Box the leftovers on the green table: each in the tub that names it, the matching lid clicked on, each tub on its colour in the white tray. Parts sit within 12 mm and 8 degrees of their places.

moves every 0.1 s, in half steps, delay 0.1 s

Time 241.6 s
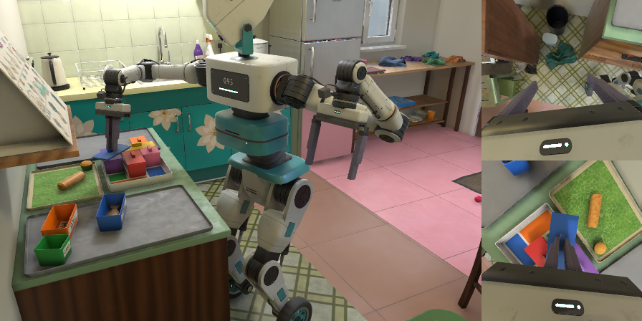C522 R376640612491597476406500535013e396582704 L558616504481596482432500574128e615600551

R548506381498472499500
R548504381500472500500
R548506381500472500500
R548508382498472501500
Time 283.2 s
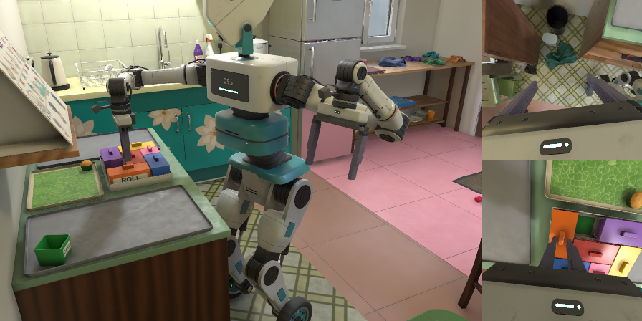C522 R393643599500600500460500591025e388584674 L558616504481597482432500574128e616600552

B500500517
B500500530
R501500498 L502500501 B500500542
B500500552
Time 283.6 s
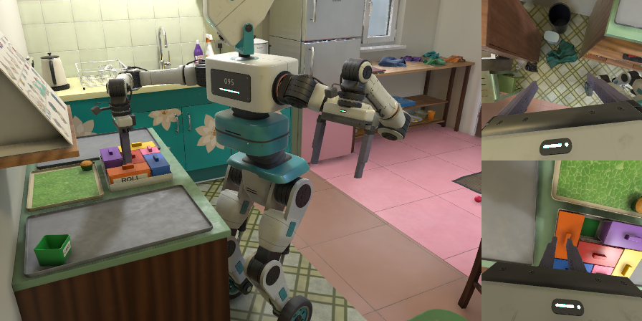C522 R395643593500600500455500589025e386584667 L564616506482597481429500570128e620600557

R501500498 B500500560
L502500501 B500500566
B500500572
B500500575
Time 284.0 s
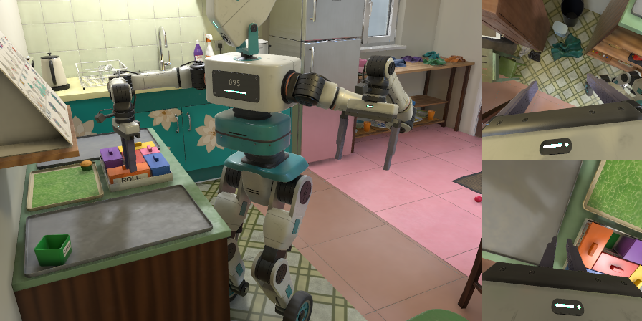C522 R404643572500600500440500580025e383584644 L587616517485596478418500557128e632600576

R501500498 B500500576
B500500575
R500500500 B500500572
B500500566
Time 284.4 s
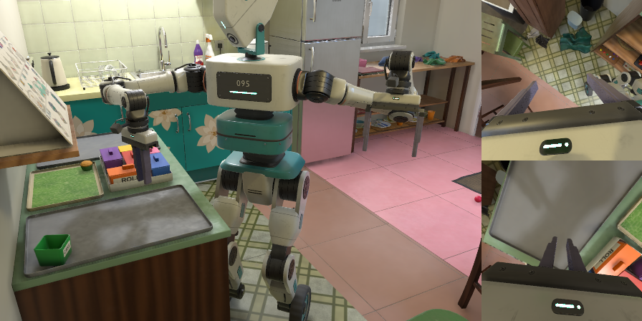C522 R422643548500600500423500564025e384584613 L612616537491596475407500536128e642600605

B500500559
B500500551
R498500501 B500500541
L499500498 B500500529
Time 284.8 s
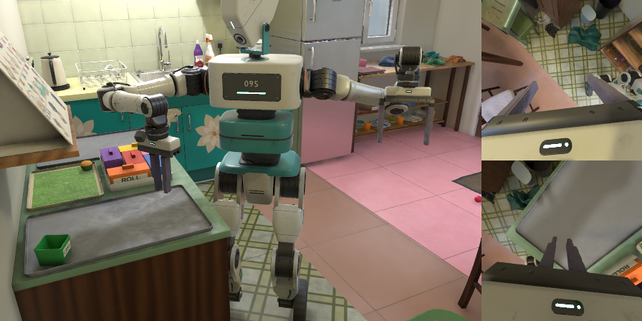C522 R439643532500600500413500549025e390584589 L628616556495596474402500518128e645600629

R498500501 B500500517
R498500501 L499500498
hold
hold
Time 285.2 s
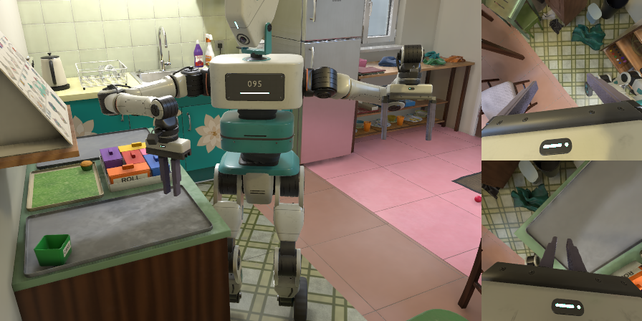C522 R445643528500600500410500544025e393584582 L633616563497596474401500512128e645600636

hold
R492500496499492503494
R483500490500484507500
R470500481502470513500
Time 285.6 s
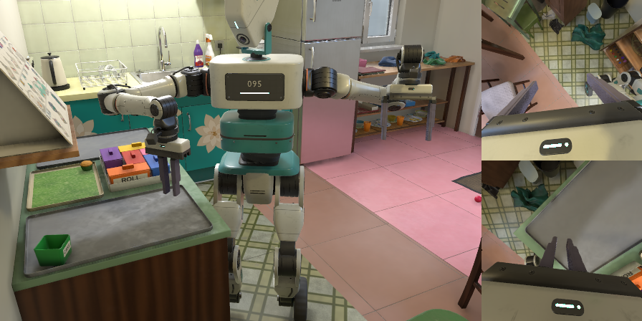C522 R444643528499600500409499542025e393583582 L632616562497597474401500513128e646600636

R458502473503456519500
R447502468504448524500
R443500466508444526500
R442500464511444527500
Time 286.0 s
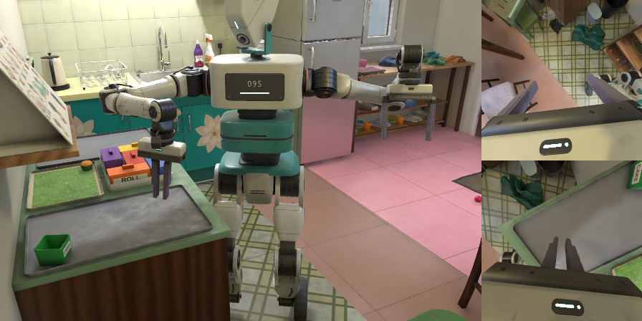C522 R436643523486599500402486513019e395582579 L632616562497597474401500513128e646600636

R443500462512444525500
R443500462515444526500
R442500464518444526500
R442500464521446527500
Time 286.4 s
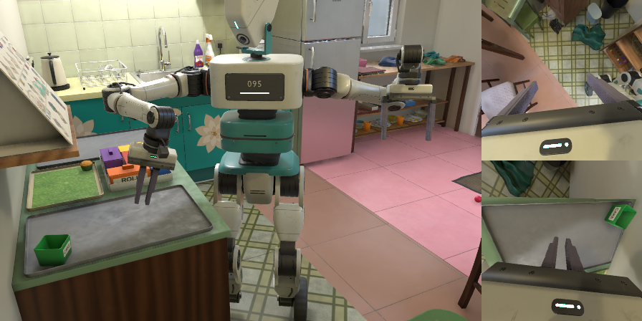C522 R423644515467594500410468470019e400580574 L632616562497596474401500513128e646600636

R444498463524446528500
R445498465525448526500
R444498463528450527500
R444498463532450526500
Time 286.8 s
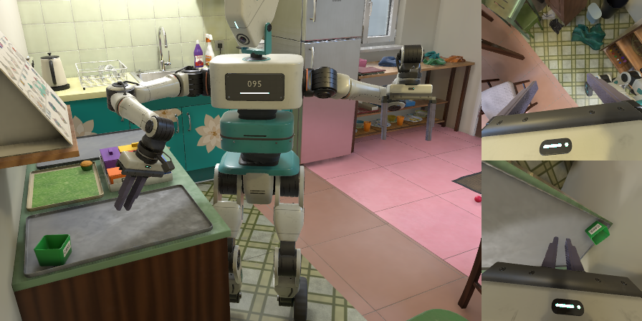C522 R411643507449586499437462432019e404578570 L632616562497596474401500513128e646600636

R445498462534452525500
R445498465535454527500
R445496465538456527500
R448496465537460526500
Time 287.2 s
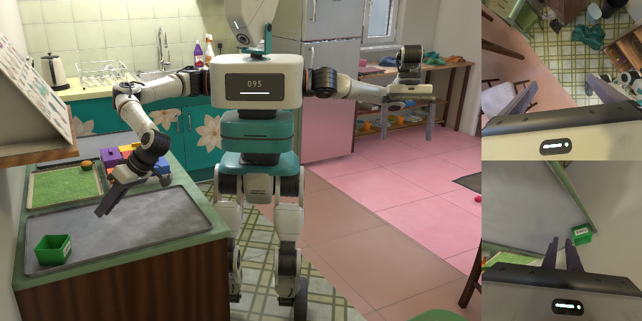C522 R398643499433575499473475407019e410577566 L632616562497596474401500513128e646600636

R453498469535466522500
R460500474526476516500
R471500479516486509500
R485498488506492506500
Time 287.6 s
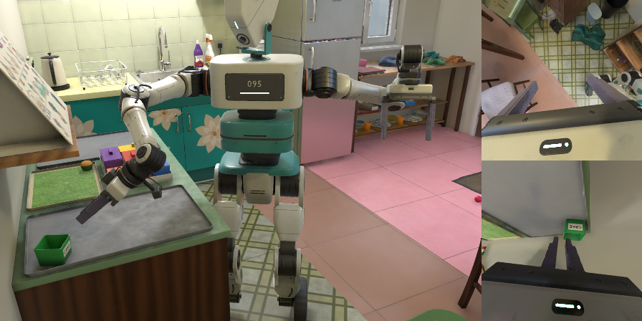C522 R388642492422563498500497400019e417579562 L632616562497596474401500513128e646600636

hold
R500500500500500500500
hold
hold
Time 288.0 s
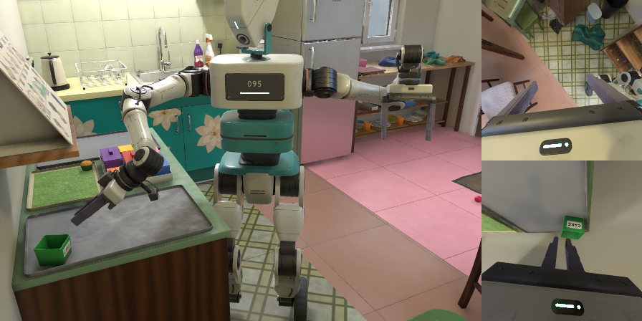C522 R386642491421561498503500400019e418579561 L632616562497596474401500513128e646600636

hold
hold
R483506500
R466516499
R444526499
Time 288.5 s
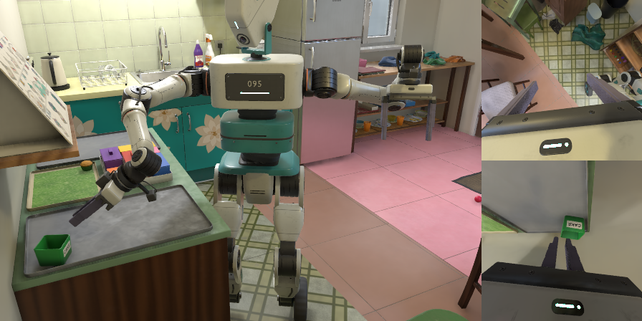C522 R383643491421561498503500400019e418580561 L632616562497596474401500513128e646600636

R431532498
R441542499
R461548500
R482542498
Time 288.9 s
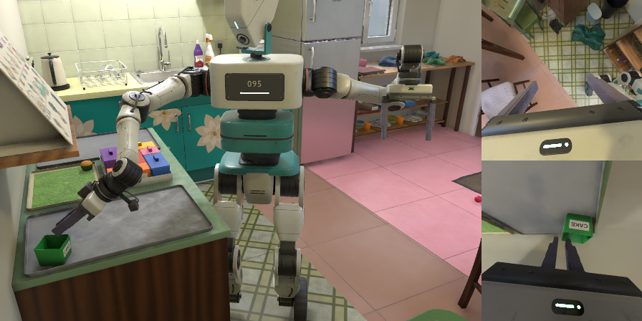C522 R371651490421562498503501400019e416584562 L632616562497596474401500513128e646600636

R494528499
R502512499
hold
hold
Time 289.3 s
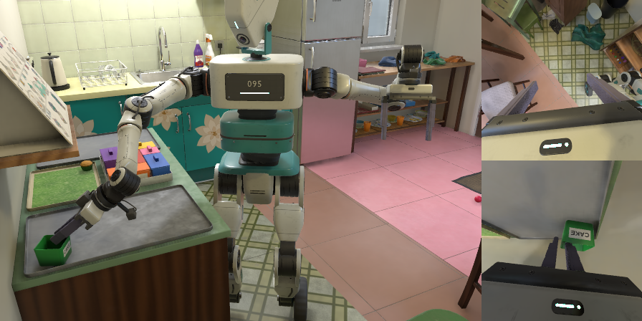C522 R369656490421561498503500400019e417589562 L632616562497596474401500513128e646600636

R500500500500500500497
R500500500500502500496
hold
hold
R500500500500500500497
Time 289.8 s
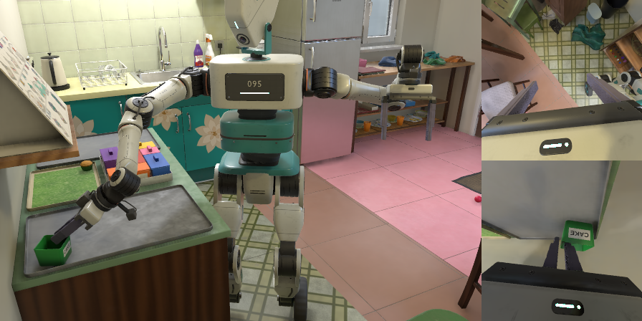C522 R370656490421561499502500400015e418589562 L632616562497597474401500513128e646600636

hold
R500500500500500500497
hold
R500500500500500500497
